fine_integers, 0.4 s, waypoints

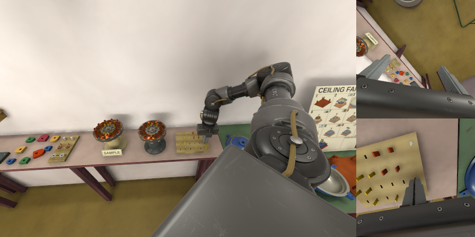R 342 -534 44, 0 0 -100, -68 -74 0, 2. L 583 246 498, 0 0 -100, 0 100 0, 110. Base. Head -46 43. Camera 108 -60 692, 51 -53 -68, -72 -69 0
34178,-53425,4408,29252,-11394,-35,153,58302,24582,49802,-2,-31411,-2,11000,0,0,0,-8042,7518

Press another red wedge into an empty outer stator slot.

34485,-53189,6569,29254,-11399,-30,0,58299,24587,49804,-2,-31410,-6,11000,17,-1,-1,-8037,7516
